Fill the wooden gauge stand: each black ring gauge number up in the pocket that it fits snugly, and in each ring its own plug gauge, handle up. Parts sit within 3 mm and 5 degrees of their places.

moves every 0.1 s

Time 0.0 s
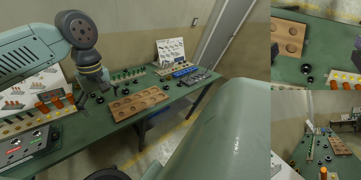C540 R467567310500600500427500432120e410534246 E458540

hold
R505500504500501500500
R513500510501502500500
R523500517501503501500e507494530
R531499523501504501500e509496544
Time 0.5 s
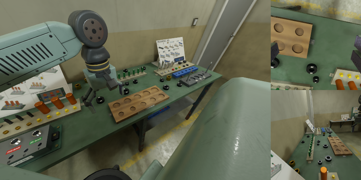C540 R473567315499600501425500434120e411533252 E458540

R537500528502504501500e514496551
R540500531502504501500e518499555
R543500532502505501500e523500557
R544499533502506501500e527504559
R544499533503506501500e530501551
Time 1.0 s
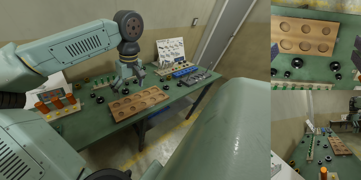C540 R494566331497600503419499441120e421532281 E458540

R543499532503505501500e532505550
R540500530503505501500e532507545
R536501527502504500500
R528500522502504500500
R520499516502503500500
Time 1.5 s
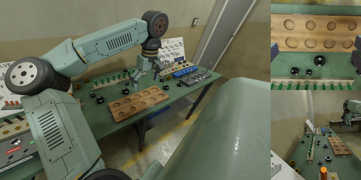C540 R512566345496600506415500448120e437533301 E458540

R512499510502502500500
hold
R501500501501501500500
hold
R499500500500500500460
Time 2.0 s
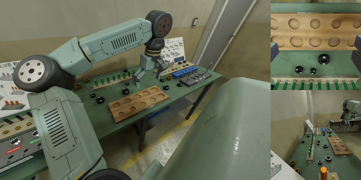C540 R514566347496600508414500449120e440532303 E458540

R494503502500500500460
R485506504500500500460
R474511508499500499460
R464515510499500499460
R457518513499500500460
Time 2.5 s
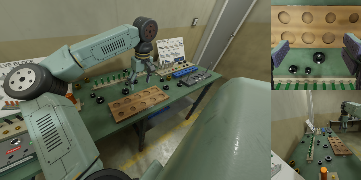C540 R502571350497600507414500449087e433537301 E458540

R453519514499500500460
R451520514
R449521515
R450521515499500500500
R450521515e481515484
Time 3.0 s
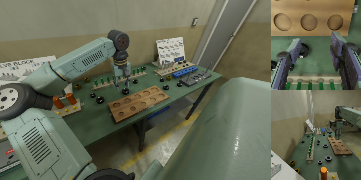C540 R477582357498600505414500450052e420548293 E458540

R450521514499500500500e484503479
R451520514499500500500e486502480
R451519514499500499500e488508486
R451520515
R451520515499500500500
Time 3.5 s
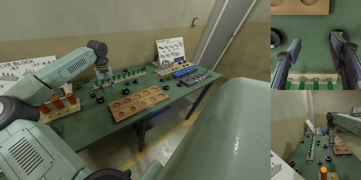C540 R452592364499600503414501450052e413552285 E458540

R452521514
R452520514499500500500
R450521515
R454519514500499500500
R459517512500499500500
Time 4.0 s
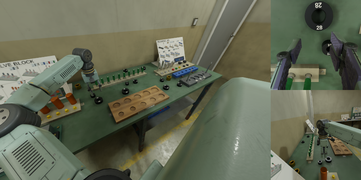C540 R427602371500600501414501449052e410559284 E458540

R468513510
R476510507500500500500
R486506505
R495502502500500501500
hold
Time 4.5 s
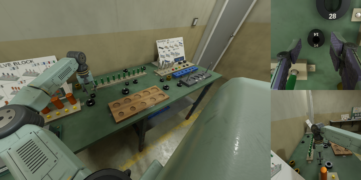C540 R419606373500600500414500449052e410562285 E458540

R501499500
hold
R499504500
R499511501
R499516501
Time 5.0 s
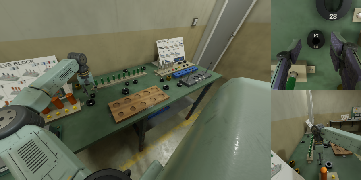C540 R418609373500600500414500449052e410563285 E458540

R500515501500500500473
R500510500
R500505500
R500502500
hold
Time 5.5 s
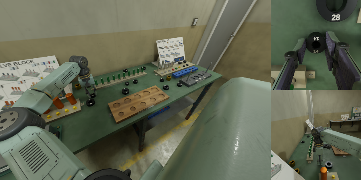C540 R418612374500600500414500449034e410565285 E458540

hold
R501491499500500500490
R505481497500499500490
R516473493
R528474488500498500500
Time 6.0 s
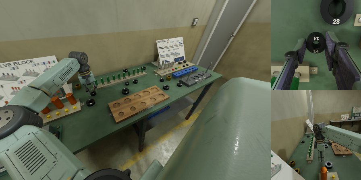C540 R423605372500600500414500448034e410562284 E458540

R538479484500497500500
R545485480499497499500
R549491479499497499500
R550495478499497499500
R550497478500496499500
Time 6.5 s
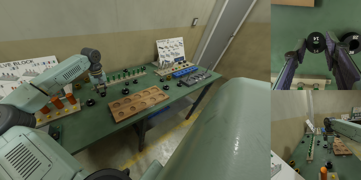C540 R446599362499600500417500444034e410557281 E458540

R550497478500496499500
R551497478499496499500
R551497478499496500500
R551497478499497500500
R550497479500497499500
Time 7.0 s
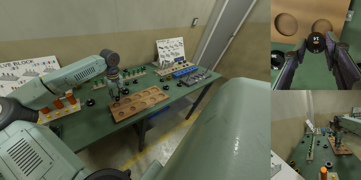C540 R472598351499600500421499438034e412553284 E458540

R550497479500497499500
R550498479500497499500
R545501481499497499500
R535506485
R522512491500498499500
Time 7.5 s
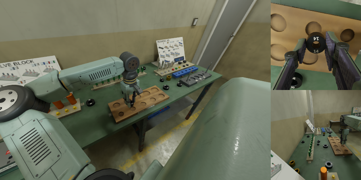C540 R493599342500600500424500435034e419548291 E458540

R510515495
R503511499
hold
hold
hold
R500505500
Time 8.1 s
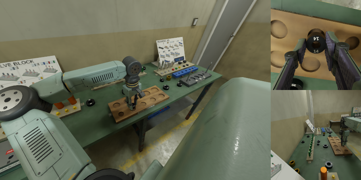C540 R495603341500600500425500434034e419550293 E458540

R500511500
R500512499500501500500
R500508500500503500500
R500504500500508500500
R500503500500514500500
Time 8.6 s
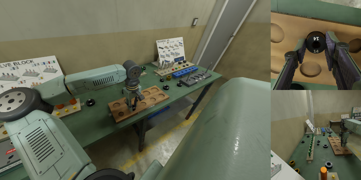C540 R495607341500600500422500438034e419552293 E458540

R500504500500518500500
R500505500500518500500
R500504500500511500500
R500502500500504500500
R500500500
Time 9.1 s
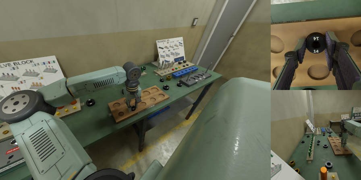C540 R495609341500600500410500457034e418555294 E458540

hold
R500501500500500500510
hold
hold
R500500500
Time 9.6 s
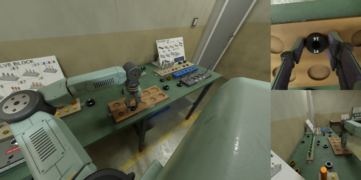C540 R495609341500600500410500457044e418556294 E458540

hold
hold
R500488500
R498478503
R490475514
R480481527
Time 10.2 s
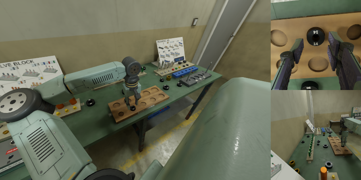C540 R493602344500600500410500457044e419553294 E458540

R471489539
R466497545
R465501547
R465502547
R467502544
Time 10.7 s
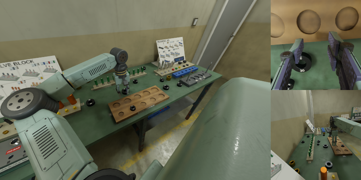C540 R477600365501600499410500457044e420555297 E458540

R472502538
R478501530
R485501521
R491500512
hold
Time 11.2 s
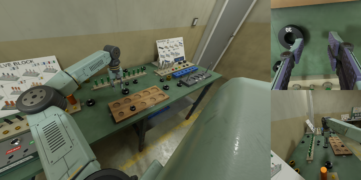C540 R466600378501600499410500457044e423556301 E458540

R500500500
hold
hold
B501497498
B504492496
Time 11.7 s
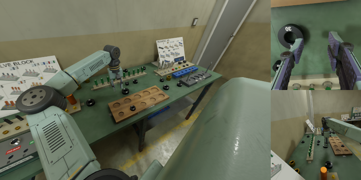C540 R466600379500600500410500457044e423556301 E458540

B507485492
B509478489
B511472486
B513468484
B515463481
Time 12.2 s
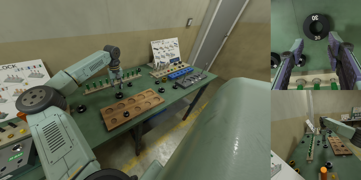C540 R466600379500600500410500457044e423556301 E458540

B516460480
B517457478
B517457478
B518455477
B518456478
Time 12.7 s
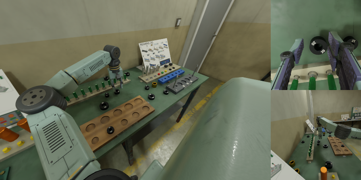C540 R466600378500600500410500457044e423556301 E458540

B518457478
B516460479
B515464481
B513467483
B511472486
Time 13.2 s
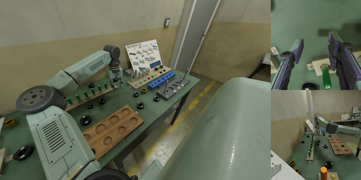C540 R466600378500600500410500457044e423556301 E458540

B509477488
B507484492
B505489495
hold
hold
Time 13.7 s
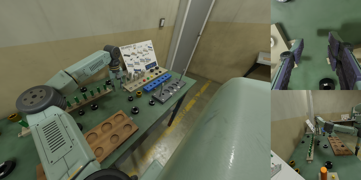C540 R466600378500600500410500457044e423556301 E458540

hold
hold
hold
E503500
E521503
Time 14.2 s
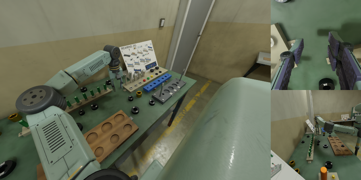C540 R467600379500600500410500457044e423556301 E458540

E551507
E586512
E613516
E624517
E618516
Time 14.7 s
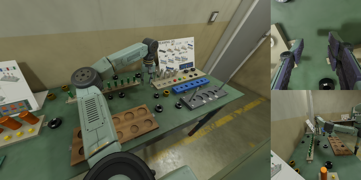C543 R528599380500600500400500497044e458555326 E481543

E592513
E556508
hold
hold
hold
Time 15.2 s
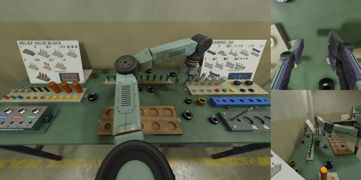C546 R575598364500600500404500528044e491554335 E500546

hold
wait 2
R507501507501499500526
R514502516501497500500
R517503529502495500500
R514503539502495500500
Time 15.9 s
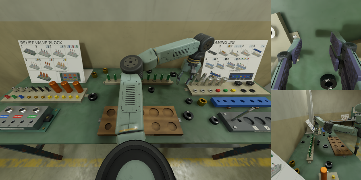C546 R579599370500600501403500525054e497555336 E500546

R510504547503494499500
R506504552503494499500
R502505555503494499500
R499506553503494499500
R497507548504494499500
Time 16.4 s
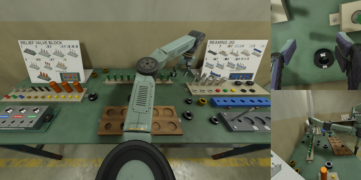C546 R582601396501600504401500515070e514557336 E500546

R496508542504494500500
R497506532504495500500
R498505523503496500500
R498502513
hold
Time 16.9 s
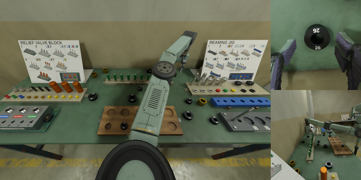C546 R580604410501600508400500508070e529559332 E500546

hold
hold
R500507501
R499514501
R499517500
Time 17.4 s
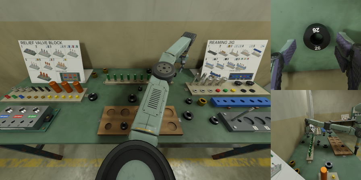C546 R580606411501600509400500508070e528560333 E500546

R499514500500500500473
R500508500
R500504500
hold
hold
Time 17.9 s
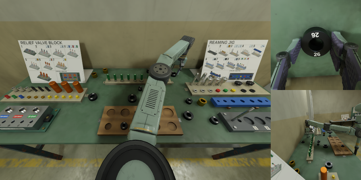C546 R580610411500600509400500508052e525562334 E500546

hold
hold
hold
R499489499500498500500
R497477496500496500500
R491465488500494500500
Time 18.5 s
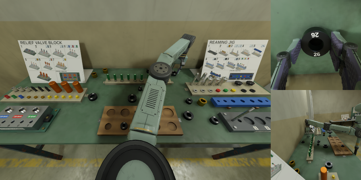C546 R579606410500600509400500505052e525560333 E500546

R484461479500493500500
R477459473500492499500
R473461468499491499500
R469468462499490500500
R467478458499489500500
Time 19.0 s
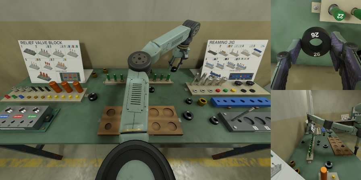C546 R568588396499600510400500490052e501549334 E500546

R465489456499488500500
R463497455498488500500
R462502454498488500500
R462504453498487500500
R463504454499487501500
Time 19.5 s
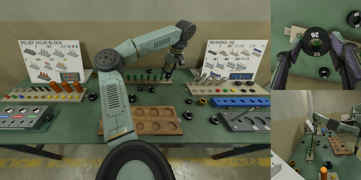C546 R550587373498600509405501469052e472545328 E500546

R464505454499487501500
R464506454499487500500
R463507454499487500500
R463506454498488500500
R463506455498488500500
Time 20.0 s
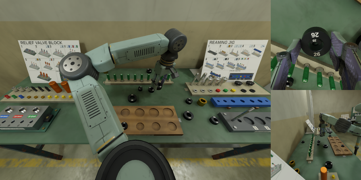C546 R532590350496600509414501449052e450544316 E500546

R463506454499488500500
R463507454499489500500
R464506454499489500500
R464507455499490500500
R468509459499491500500
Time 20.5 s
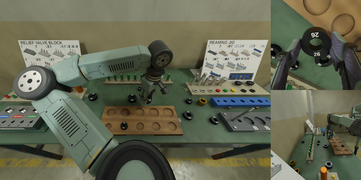C546 R514593326494600508425501433052e431546298 E500546

R473512466499492500500
R483515479499495500500
R492517490499497500500
R498512496
hold
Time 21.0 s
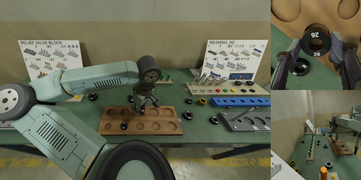C546 R506601316494600506431500427052e423551288 E500546

R500499500
hold
R500500500
R499505499
R499510499
